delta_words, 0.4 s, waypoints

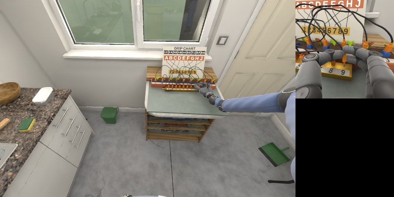R 487 787 928, -11 19 98, 99 6 10, 0, tips 0 -14 158, 15 4 160, -15 14 161. Base. Camera 1710, 0 73 68, 100 1 0

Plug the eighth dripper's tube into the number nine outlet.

R down 14 cw 1 close 1t500516490i500488492m500485492 B500500500
